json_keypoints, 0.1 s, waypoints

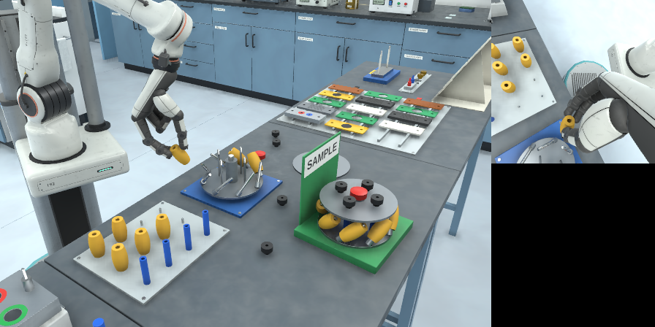R 490 227 141, 31 32 -90, -51 -74 -44, 20, tips 21 46 177, 34 87 178, 9 86 178, -14 61 80, -31 59 72. Camera 1399 -117 616, -75 45 -48, 53 85 -2
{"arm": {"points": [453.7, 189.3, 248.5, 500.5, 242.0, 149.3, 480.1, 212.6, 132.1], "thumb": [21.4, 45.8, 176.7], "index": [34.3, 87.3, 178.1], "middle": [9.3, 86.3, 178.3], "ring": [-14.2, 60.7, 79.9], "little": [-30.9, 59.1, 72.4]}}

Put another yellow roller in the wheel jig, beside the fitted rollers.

{"arm": {"points": [425.1, 227.8, 233.1, 468.3, 291.9, 140.4, 452.1, 277.7, 126.6], "thumb": [22.3, 57.8, 173.5], "index": [33.0, 81.4, 176.3], "middle": [8.8, 79.7, 175.6], "ring": [-14.6, 60.8, 79.9], "little": [-30.3, 58.9, 72.9]}}
